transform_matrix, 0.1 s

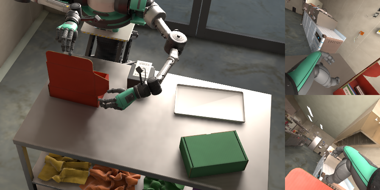R 622 33 354, 78 12 -62, 61 8 79, 70, tips 15 4 124, 24 89 125, 6 89 125, -9 40 66, -21 40 60. L 651 204 160, -20 -88 -43, -97 23 0, 53, tips 15 -13 124, 24 -80 126, 6 -81 126, -10 -40 66, -22 -39 60. Base. Camera 1796 602 1474, -67 -14 -73, -25 97 5
right matrix: -0.138 0.611 0.779 0.622 0.990 0.076 0.116 0.033 0.011 0.788 -0.616 0.354; gripper: 0.070; thumb: 0.015 0.004 0.124; index: 0.024 0.089 0.125; middle: 0.006 0.089 0.125; ring: -0.009 0.040 0.066; little: -0.021 0.040 0.060
left matrix: -0.098 -0.974 -0.204 0.651 -0.420 0.227 -0.879 0.204 0.902 0.000 -0.431 0.160; gripper: 0.053; thumb: 0.015 -0.013 0.124; index: 0.024 -0.080 0.126; middle: 0.006 -0.081 0.126; ring: -0.010 -0.040 0.066; little: -0.022 -0.039 0.060
base: 0.000 0.000 0.000

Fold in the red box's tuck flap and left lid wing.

right matrix: -0.138 0.611 0.779 0.621 0.990 0.076 0.116 0.033 0.011 0.788 -0.616 0.350; gripper: 0.071
left matrix: -0.098 -0.974 -0.204 0.651 -0.420 0.227 -0.879 0.204 0.902 -0.001 -0.431 0.160; index: 0.024 -0.080 0.125
